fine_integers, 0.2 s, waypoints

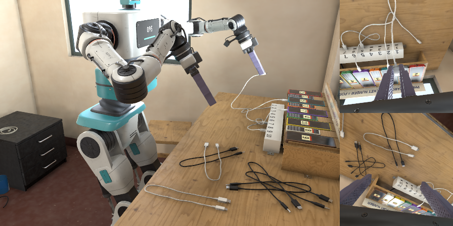R 422 -104 224, 51 14 -85, -39 92 -8, 128. L 555 363 219, 52 3 -85, -7 100 -1, 15. Base. Camera 663 -1071 557, -35 86 -37, 93 37 0
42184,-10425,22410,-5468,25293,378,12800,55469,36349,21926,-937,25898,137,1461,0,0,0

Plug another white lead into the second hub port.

42195,-10432,22366,-5470,25226,369,12800,56761,35124,11176,-85,27841,39,0,-1,1,1
